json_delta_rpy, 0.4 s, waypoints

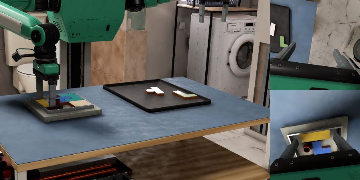R 660 -422 50, 0 0 -100, -100 -2 0, 100. L 567 342 281, 0 0 -100, 0 100 0, 110. Camera 2019 -912 476, -82 50 -26, 51 86 4

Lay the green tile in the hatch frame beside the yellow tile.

{"right": {"position": {"x": 5.3, "y": 108.5, "z": 42.4}, "rotation": {"roll": 0.0, "pitch": -0.1, "yaw": -0.6}}, "left": {"position": {"x": 0.0, "y": 0.8, "z": -0.2}, "rotation": {"roll": 0.0, "pitch": -0.1, "yaw": 0.0}}}
